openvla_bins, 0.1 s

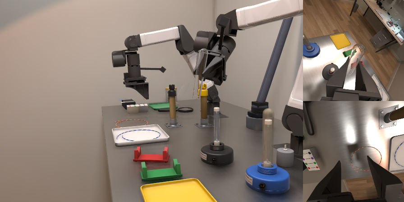R -26 -26 1259, 7 98 20, 19 18 -96, 75. L 130 -79 726, -52 69 -50, -83 -30 46, 23. Camera 292, -5 -99 -16

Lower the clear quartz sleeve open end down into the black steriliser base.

128 128 128 128 128 128 255 135 126 127 115 139 126 70
